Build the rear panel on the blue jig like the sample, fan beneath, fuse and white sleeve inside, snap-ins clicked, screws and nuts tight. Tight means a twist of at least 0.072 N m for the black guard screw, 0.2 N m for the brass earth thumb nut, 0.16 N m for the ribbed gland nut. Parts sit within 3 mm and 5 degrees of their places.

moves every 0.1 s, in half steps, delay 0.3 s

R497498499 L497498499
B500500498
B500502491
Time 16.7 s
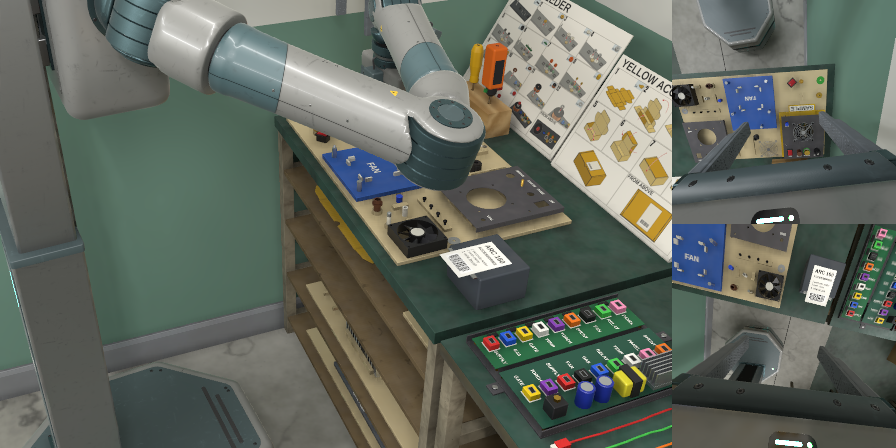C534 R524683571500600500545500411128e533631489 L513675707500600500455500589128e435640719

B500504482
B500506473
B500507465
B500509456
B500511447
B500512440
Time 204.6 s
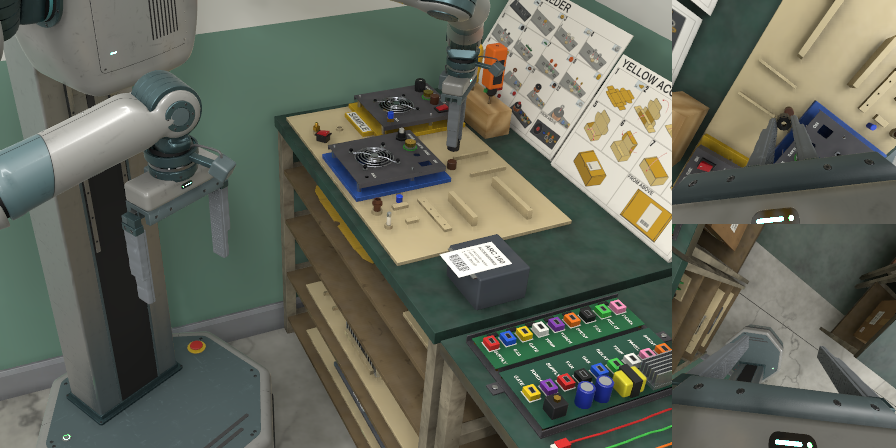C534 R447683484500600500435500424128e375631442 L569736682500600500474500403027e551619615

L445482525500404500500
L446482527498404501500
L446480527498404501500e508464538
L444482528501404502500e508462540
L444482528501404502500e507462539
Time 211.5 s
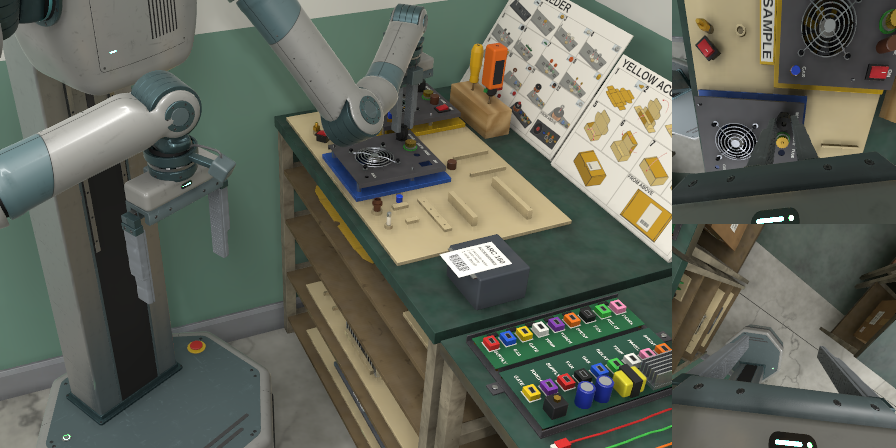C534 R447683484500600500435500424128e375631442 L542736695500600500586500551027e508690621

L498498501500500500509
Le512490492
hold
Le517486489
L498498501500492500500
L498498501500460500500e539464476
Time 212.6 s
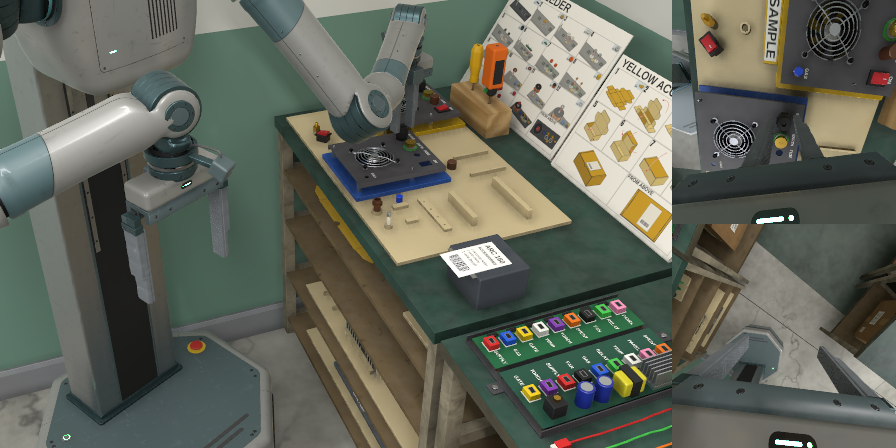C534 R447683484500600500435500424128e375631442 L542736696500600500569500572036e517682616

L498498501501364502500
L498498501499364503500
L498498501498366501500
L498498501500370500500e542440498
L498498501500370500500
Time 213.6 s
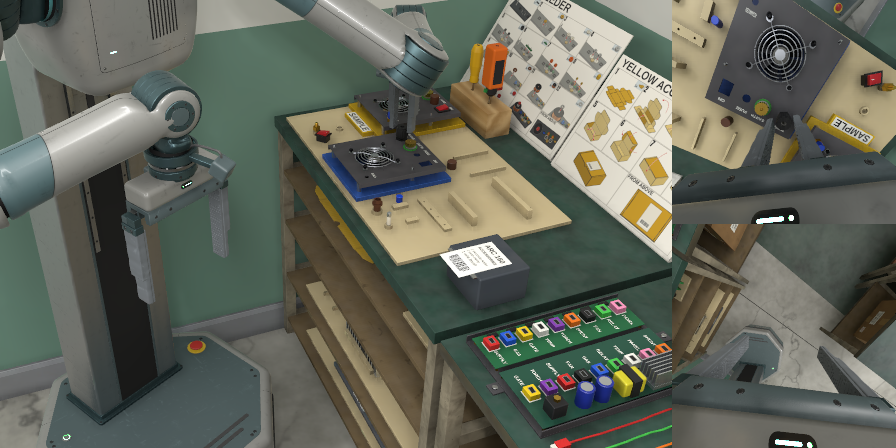C534 R447683484500600500435500424128e375631442 L542736696500600500406500534036e540652613

L497498499500362500500
L497498499500362500500
L498498501498364501500
L500498500500364500500
L498498501500362500500
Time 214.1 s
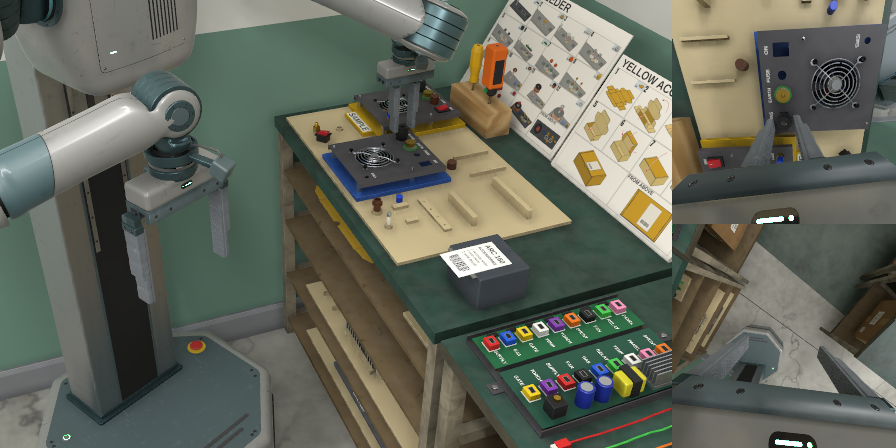C534 R447683484500600500435500424128e375631442 L542736695500600500422500437036e548637618

L497498499500362500500
L497496499500362500500
L497498499500364500500
L498498501500364500500
L498498501500362500500
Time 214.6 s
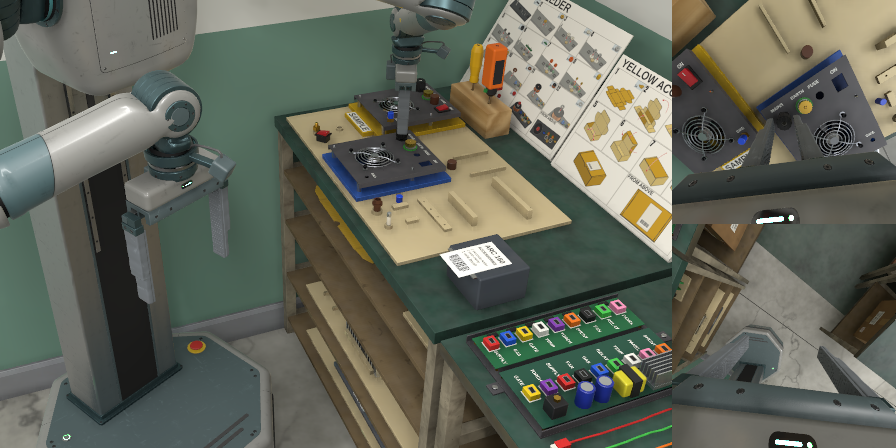C534 R447683484500600500435500424128e375631442 L542736695500600500514500401036e552623625

L498498501500386500500
L497498499500430500500
hold
hold
L500496500500500500489
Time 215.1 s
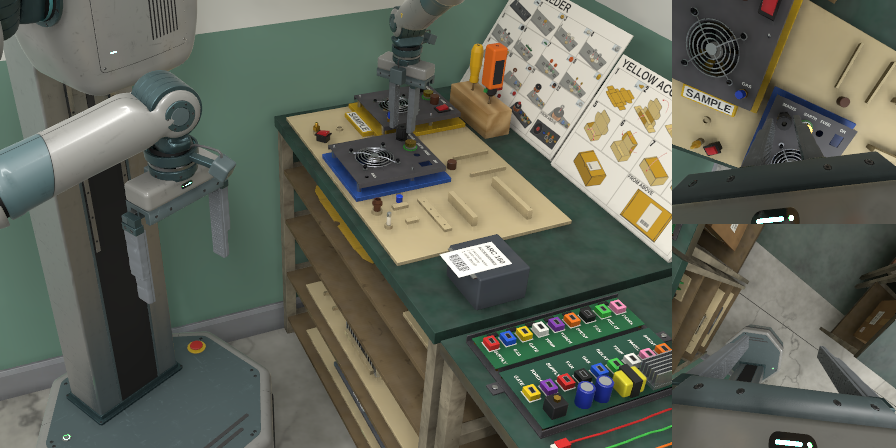C534 R447683484500600500435500424128e375631442 L542736696500600500589500455036e554613634

hold
L498498501
hold
L498498501500526500500
L498498501500570500497
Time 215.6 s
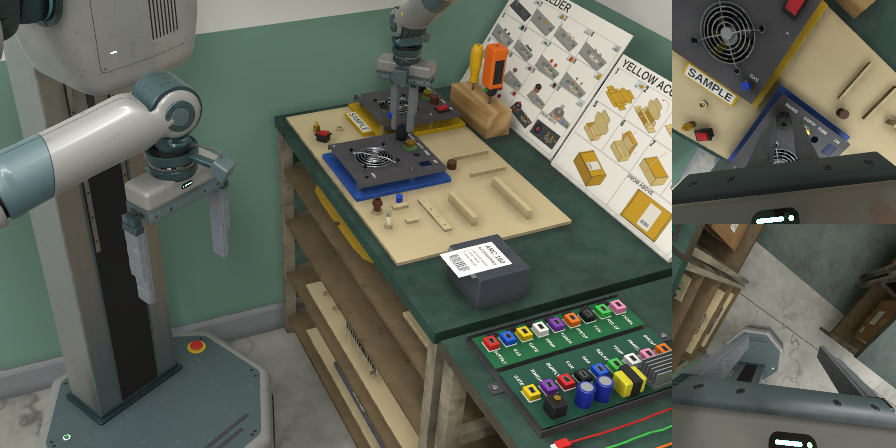C534 R447683484500600500435500424128e375631442 L542736695500600500592500460027e554612634

L498498501500610500500
L497498499500632500500
L497498499502638499500
L497498499502640499500
L496498501500638500500
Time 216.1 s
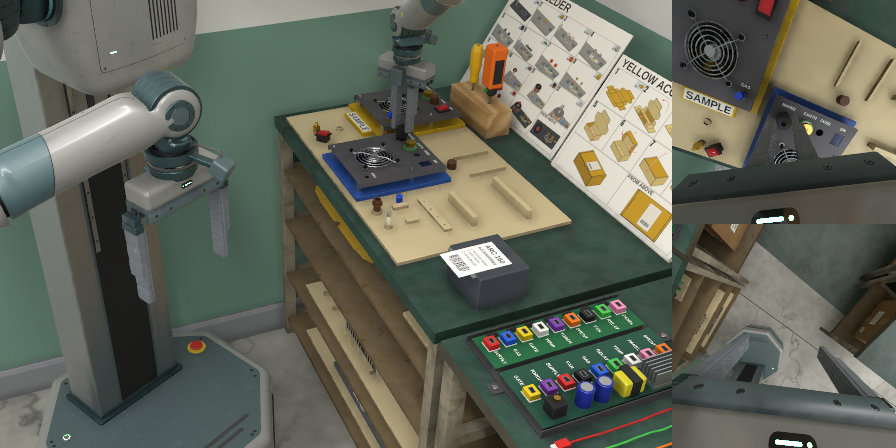C534 R447683484500600500435500424128e375631442 L542736695500600500567500426027e554618629

L497498502500638500500e478570460
L498498501500638500500
L498498501500640500500
L497498499500640500500
L498498501500640500500
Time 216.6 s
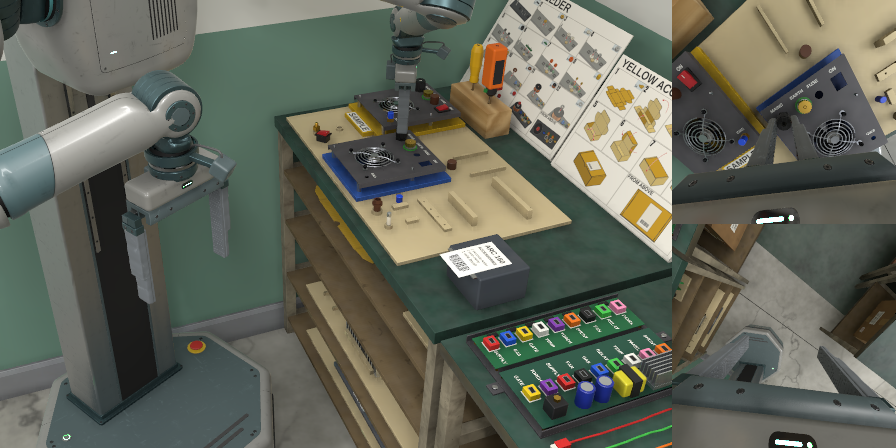C534 R447683484500600500435500424128e375631442 L542736695500600500471500404027e550632620

L498498501500638500500
L498498501500638500500
L498500501502640499500
L497498502502640499500
L498498501500640500500
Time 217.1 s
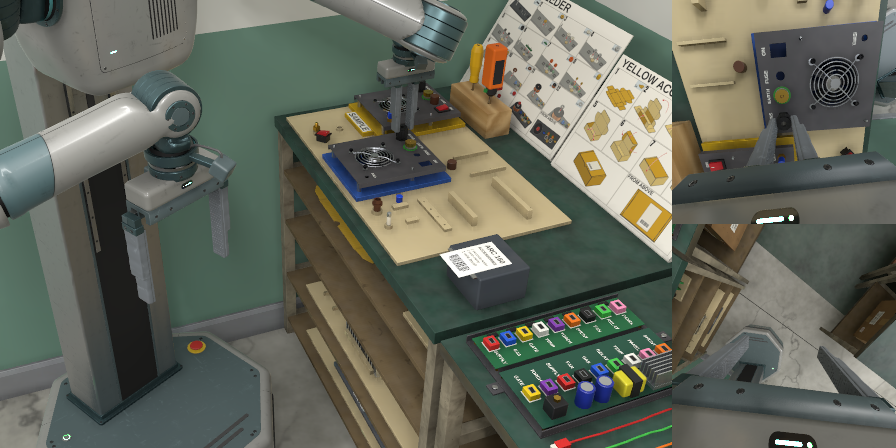C534 R447683484500600500435500424128e375631442 L542736695500600500403500477027e543646614

L498500501500638500500
L498500501500638500500
L498500501500638500500
L498500501500640500500e445574504
L498500501502640499500
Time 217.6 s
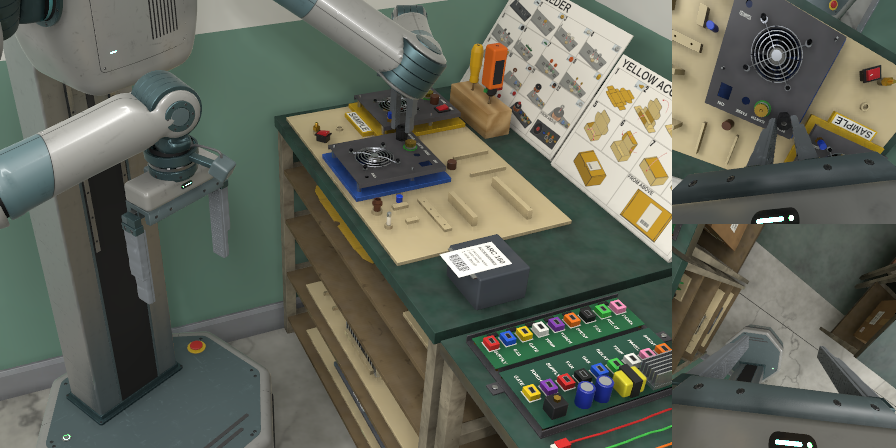C534 R447683484500600500435500424128e375631442 L542736695500600500431500572027e533663612

L498500501502638499500
L498500501502638499500
L498500501500638500500e430570528
L498500501500640500500
L498500501500640500500
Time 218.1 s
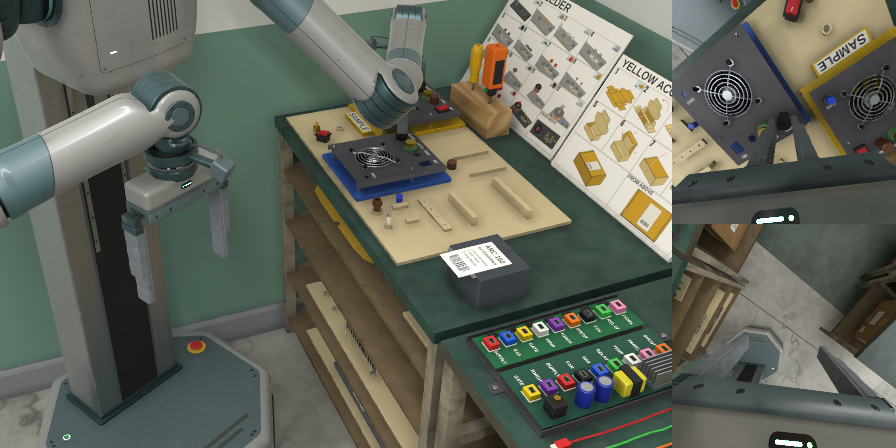C534 R447683484500600500435500424128e375631442 L542736695500600500527500596027e520680615

L498500501502638499500e425564546
L498500501500614500500
L498500501500570500500
hold
hold
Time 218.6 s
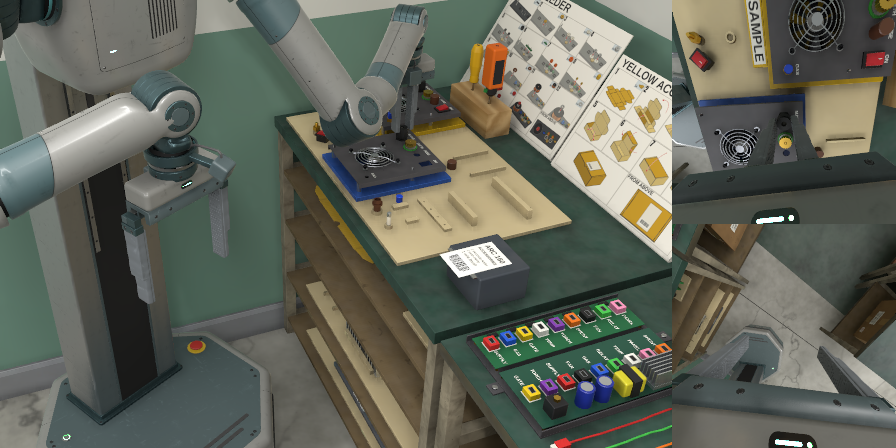C534 R447683484500600500435500424128e375631442 L542736695500600500597500526027e504694624

hold
L498498501500498500509
hold
hold
hold
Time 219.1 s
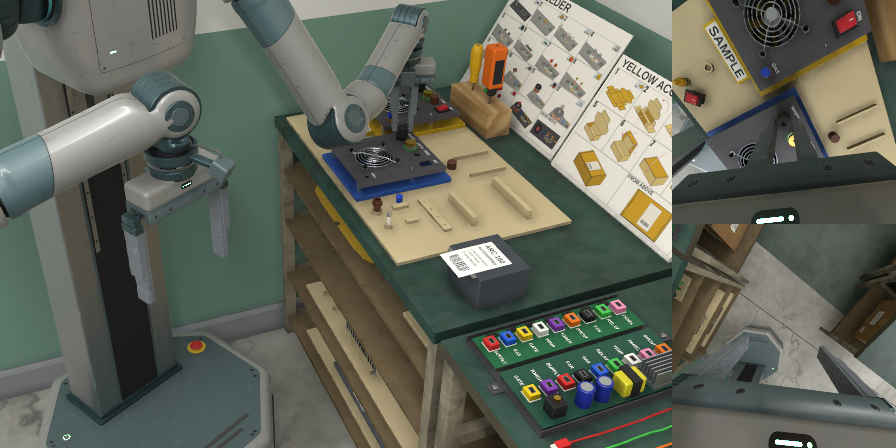C534 R447683483500600500435500424128e375631442 L542736695500600500600500505028e502695626

L498498501499492498500
L498498501499456498500
L498498501500412500500e553458457
L498498501500378500500
L500498500500366500500
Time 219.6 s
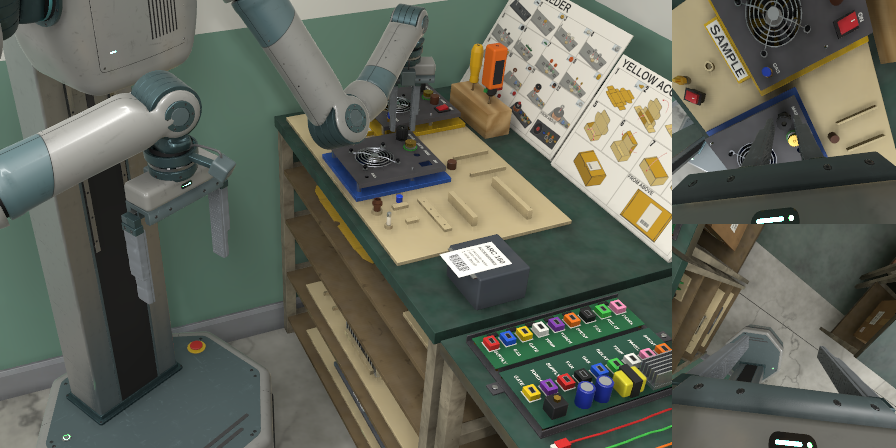C534 R447683484500600500435500424128e375631442 L542736695500600500599500512036e503694625

L498498501501362502500e574428455
L498498501501364502500
L497498499501364502500
L496498501501364502500
L497498499500364500500e566422480
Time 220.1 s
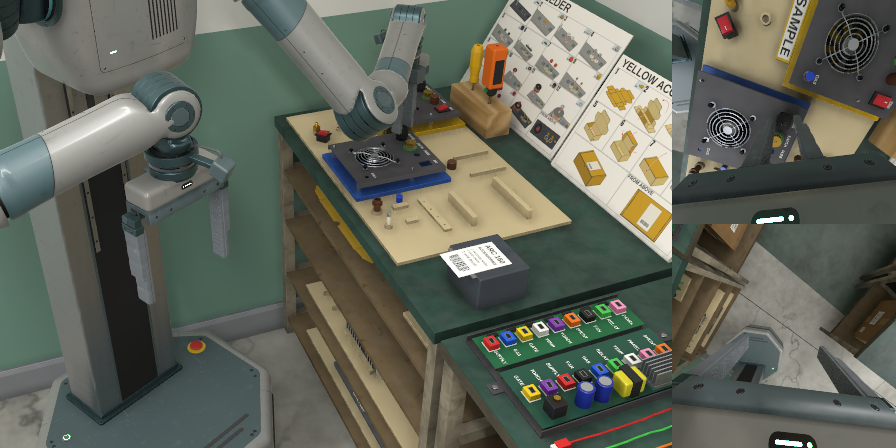C534 R447683483500600500435500424128e375631442 L542736695501600500547500588036e519680616

L498498501500364500500
L500498500500364500500
L498498501498362501500
L498498501498362501500
L498498501500364500500
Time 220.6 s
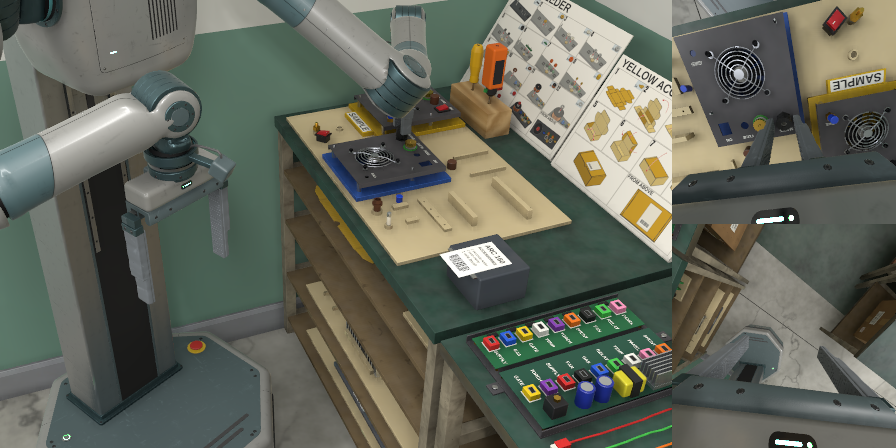C534 R447683484500600500435500424128e375631442 L542736696501600500449500586036e532664612

L498498501501364502500
L497498499500364500500
L497498499500364500500
L498498501500364500500
L498498501500364500500
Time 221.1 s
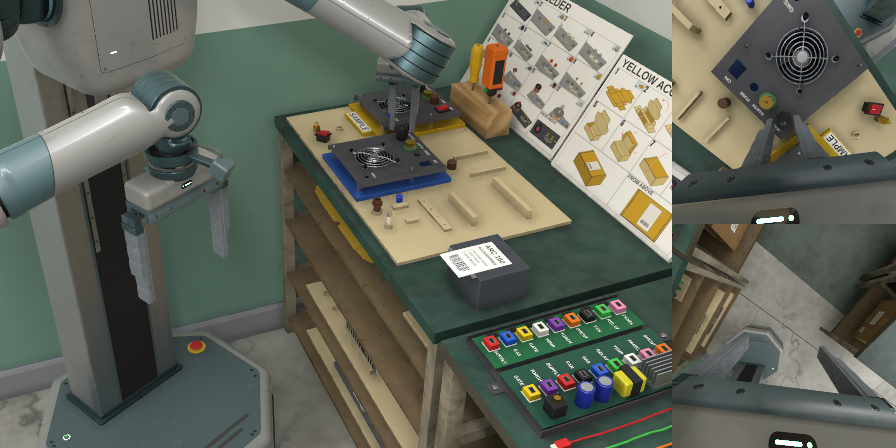C534 R447683484500600500435500424128e375631442 L542736695500600500400500501036e542649614

L500498500500362500500
L497498499500362500500
L498498501500362500500
L498498501500364500500
L498498501500364500500
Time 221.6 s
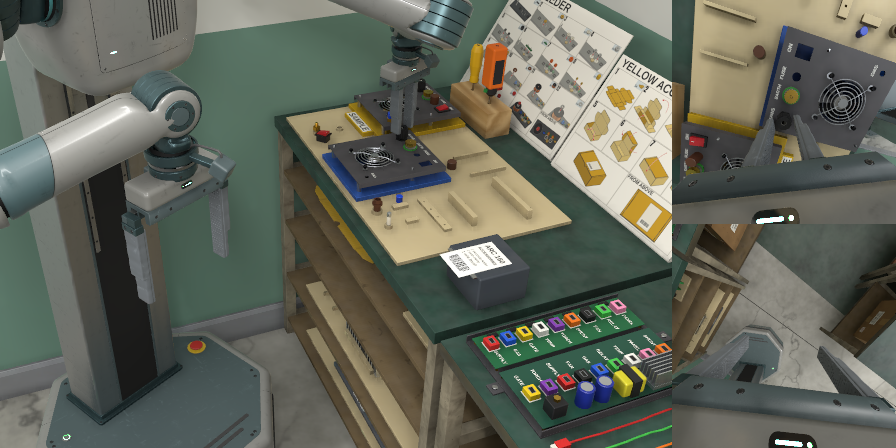C534 R447683484500600500435500424128e375631442 L542736695500600500447500415036e549634619

L499496498500364500500
L497496499500362500500
L497498499500364500500
L498498501500370500500
L498498501500410500500
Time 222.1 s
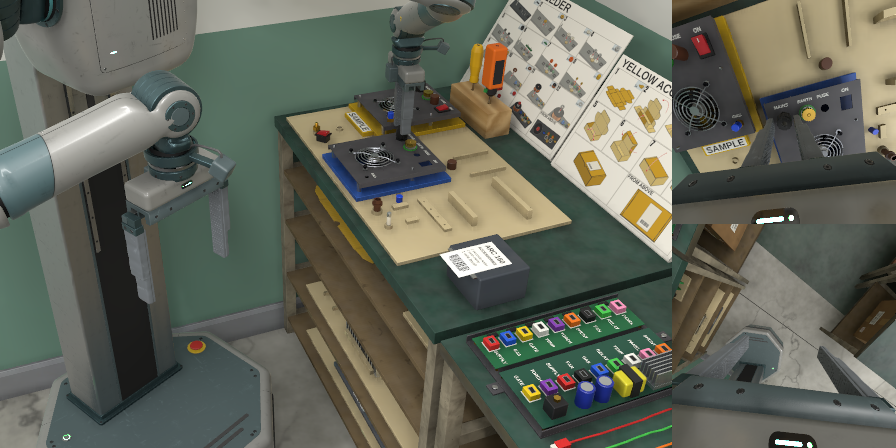C534 R447683484500600500435500424128e375631442 L542736695500600500545500411036e553620627

L498498501500452500500
L497498499
L497498499500498500489
hold
hold
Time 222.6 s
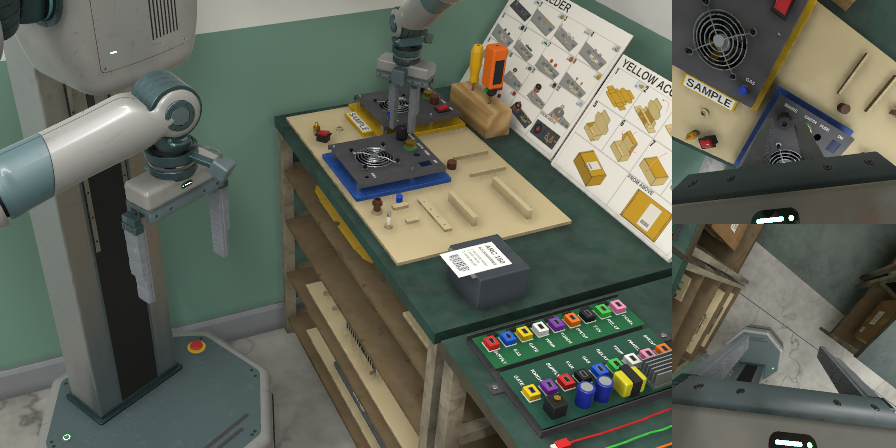C534 R447683484500600500435500424128e375631442 L542736696500600500588500453036e554613633

hold
L497498499500508500500
L498498501500546500497
L498498501500590500500
L498500501500624500500
L498500501500636500500
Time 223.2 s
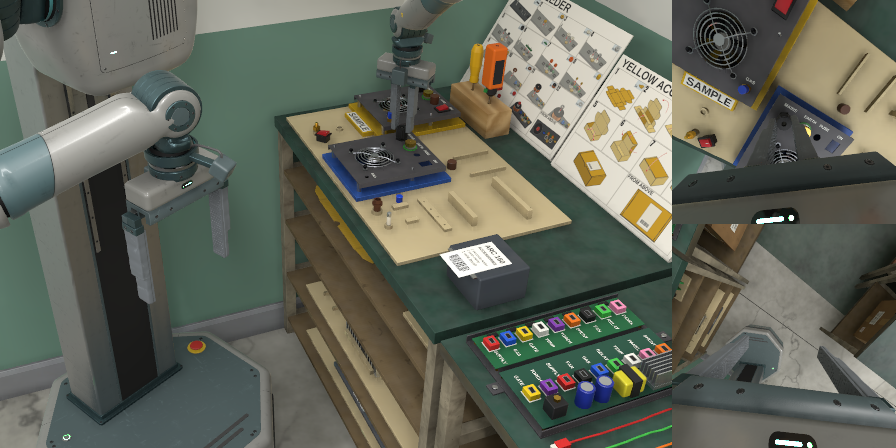C534 R447683484500600500435500424128e375631442 L542736695500600500587500450027e554614633

L497500499500640500500
L497500499500640500500
L497500499500638500500
L497500499500638500500
L497500502500638500500
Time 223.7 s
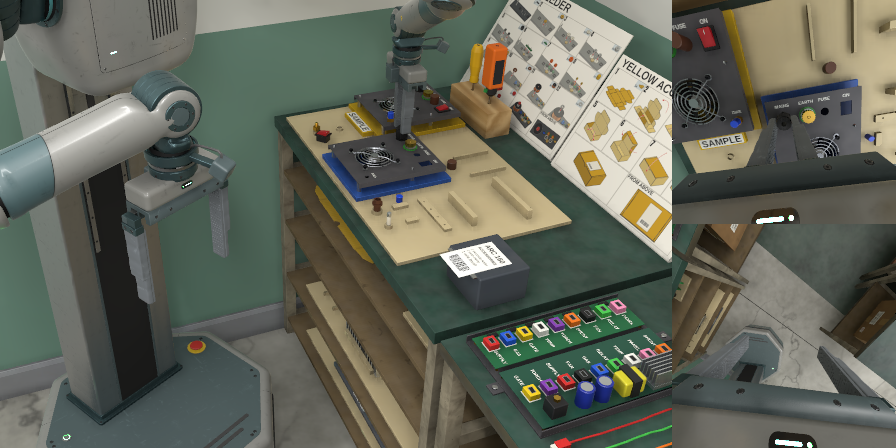C534 R447683484500600500435500424128e375631442 L542736695500600500514500401027e552625624

L497500502500640500500
L497500502500640500500
L497500502500640500500
L498500501500640500500
L498500501500638500500
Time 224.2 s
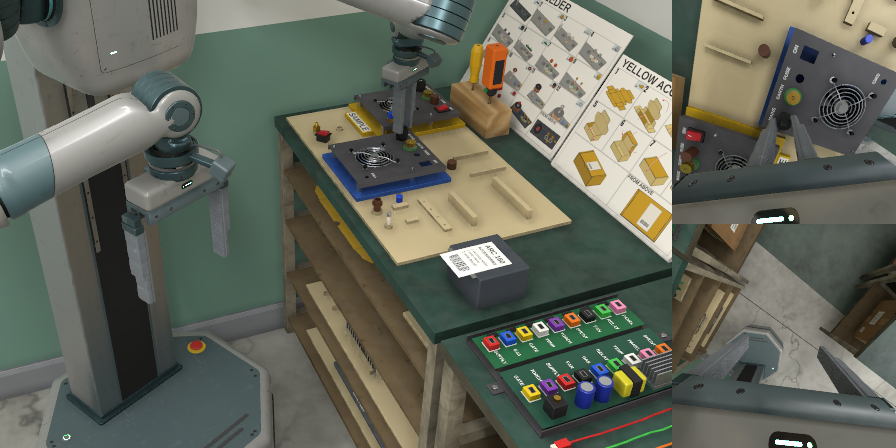C534 R447683484500600500435500424128e375631442 L542736695500600500422500438027e547639617

L498500501500638500500
L498500501502638499500
L498500501502640499500
L498500501502640499500
L498500501500640500500
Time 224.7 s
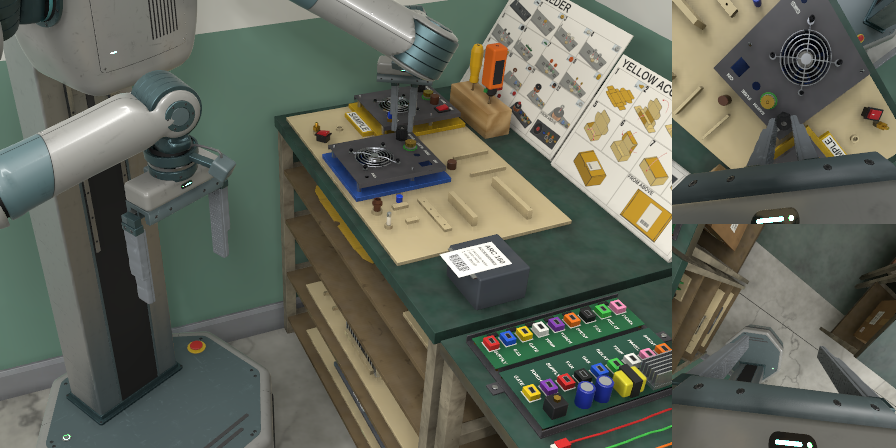C534 R447683484500600500435500424128e375631442 L542737695500600499407500536027e539655613

L498500501500638500500
L498500501502638499500
L498500501502638499500
L498500501502640499500e432574517
L498500501503640501500
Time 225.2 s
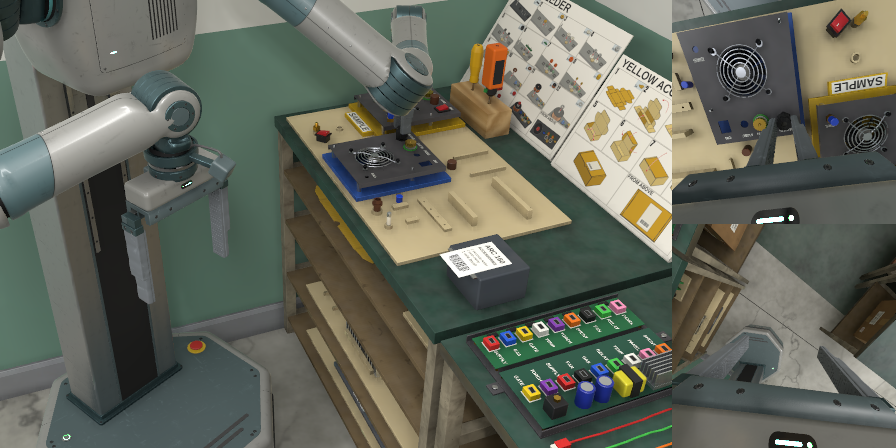C534 R447683484500600500435500424128e375631442 L542737695500600499484501599027e527672613

L498500501502640499500
L498500501502638499500e425568539
L498500501500638500500
L498500501500630500500e430556550
L498500501500594500500
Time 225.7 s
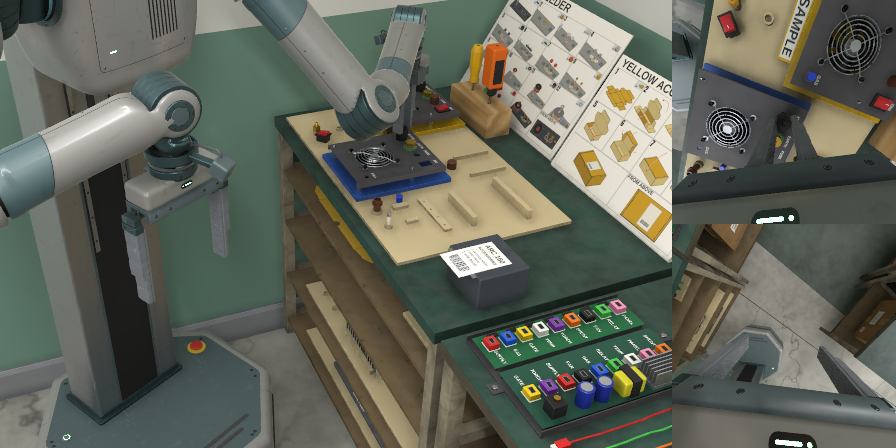C534 R447683484500600500435500424128e375631442 L542737695500600500577500564027e511688619

hold
hold
hold
hold
L498498501500500500509
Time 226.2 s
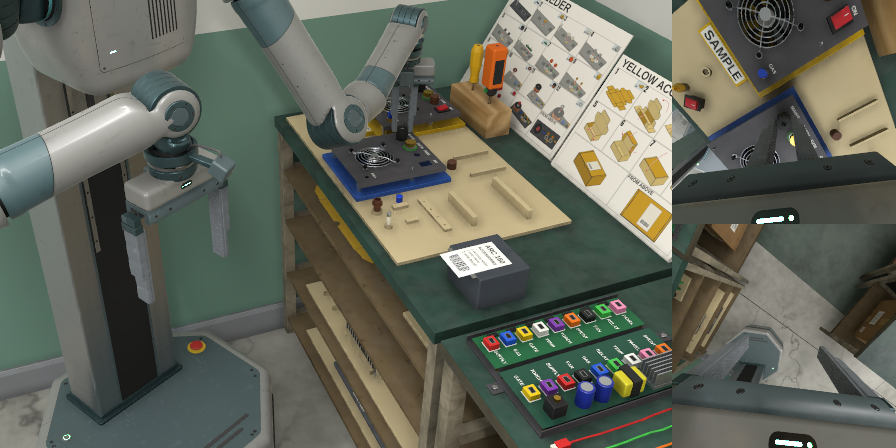C534 R447683484500600500435500424128e375631442 L542737695500600500600500497027e501696627

hold
hold
hold
L498498501500478500500
L498498501500440500500e538472470
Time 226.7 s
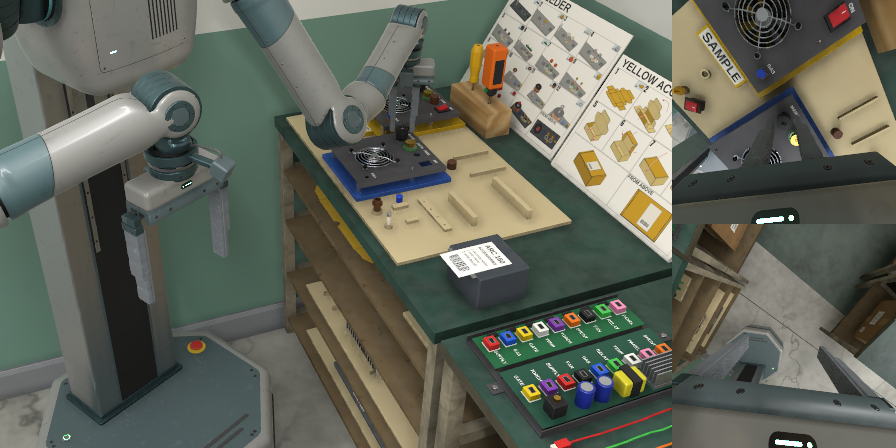C534 R447683484500600500435500424128e375631442 L542737695500600500600500496036e501696627

L498498501500406500500
L500498500500388500500
L498498501500382500500e566442455
L498498501500382500500
L498498501500382500500
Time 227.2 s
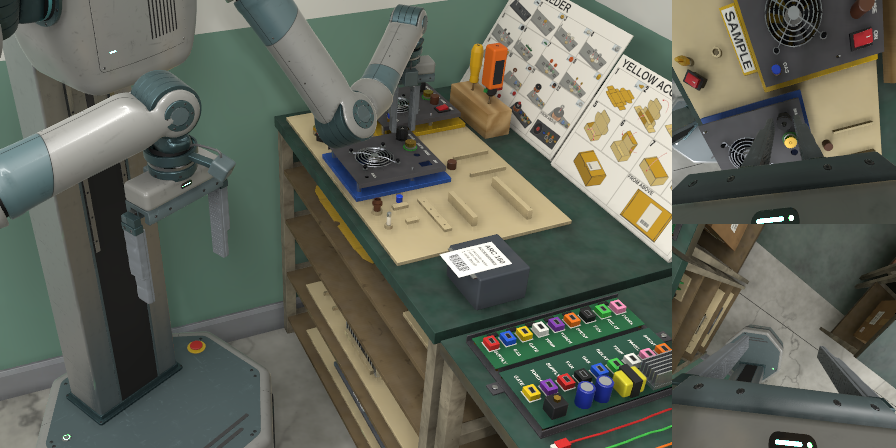C534 R447683483500600500435500424128e375631442 L542737695500600500592500540036e509690621

L497498499501382502500
L497498499501382502500e560432471
L498498501501382502500
L498498501500382500500
L498498501500382500500
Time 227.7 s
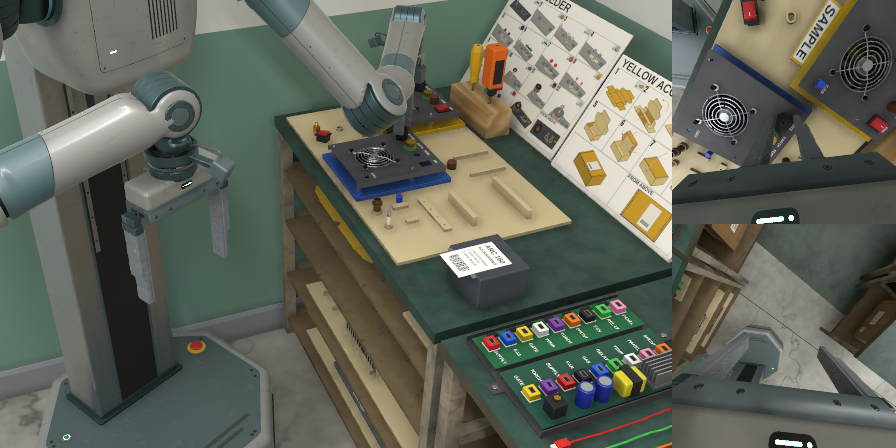C534 R447683484500600500435500424128e375631442 L542737695500600500526500596036e522677614

L498498501500404500500
L498498501498440501500
hold
hold
L498498501500500500484
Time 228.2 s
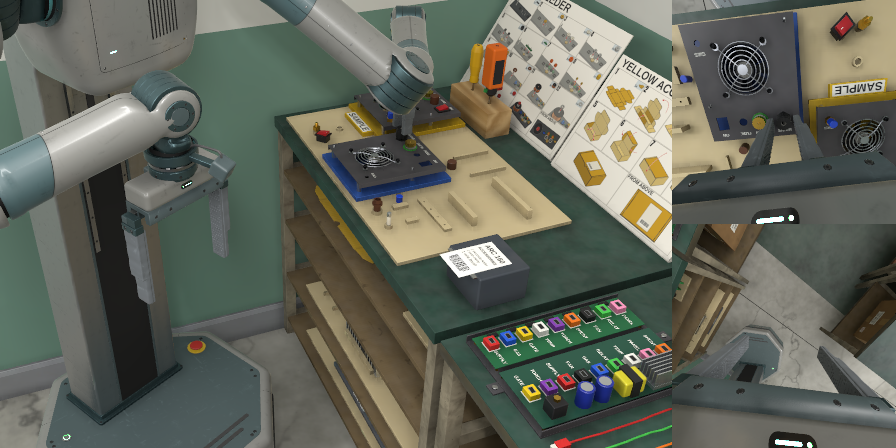C534 R447683484500600500435500424128e375631442 L542737695500600500452500588036e532664612

hold
hold
hold
L498498501500520500491
L498498501500556500500
L498498501502590499500
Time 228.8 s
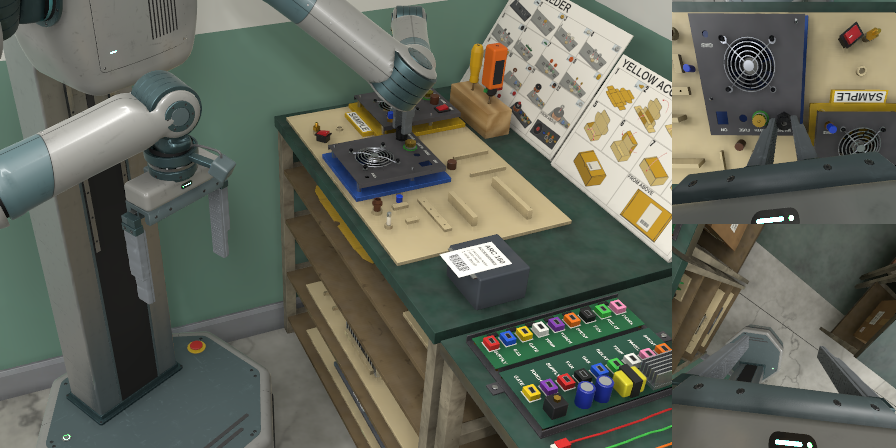C534 R447683484500600500435500424128e375631442 L542737695500600500449500586026e532664612

L498498501502608499500e455556504
L498498501500606500500
L498500501500598500500
L498500501500580500500
L498498501502562499500
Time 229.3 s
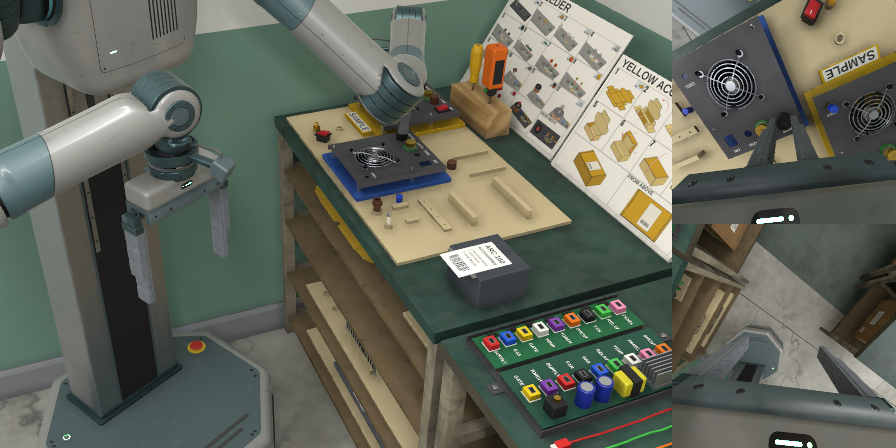C534 R447683484500600500435500424128e375631442 L542737695500600500506500600026e525673613

L498498501500542500500
hold
hold
hold
hold
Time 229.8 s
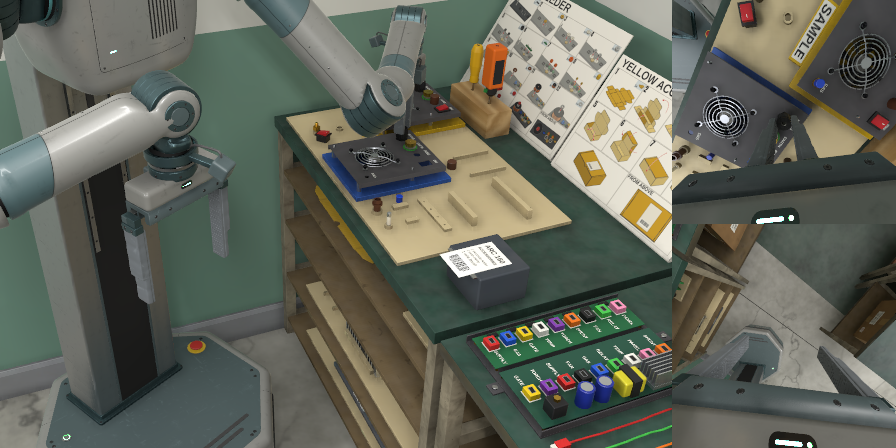C534 R447683484500600500435500424128e375631442 L542737695500600500548500587026e519681616

L498498501500522500500e499500496
L498498501500542500500e504494495
L498498501500540500500
hold
L498498501500508500500
hold
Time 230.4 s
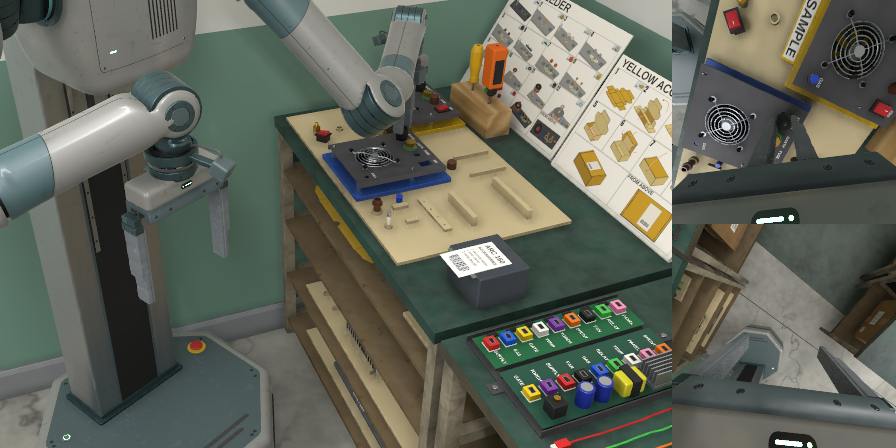C534 R447683484500600500435500424128e375631442 L542737695500600500563500578026e519680615

hold
L498498501500512500500
L498498501500522500500
L498498501500522500500e493508500
hold
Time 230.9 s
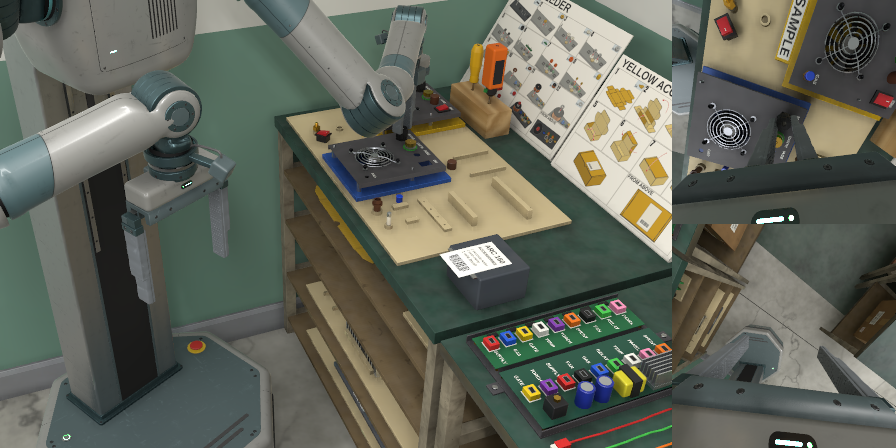C534 R447683484500600500435500424128e375631442 L542737695500600500566500575026e519680616

hold
hold
L498498501500502500510
hold
hold
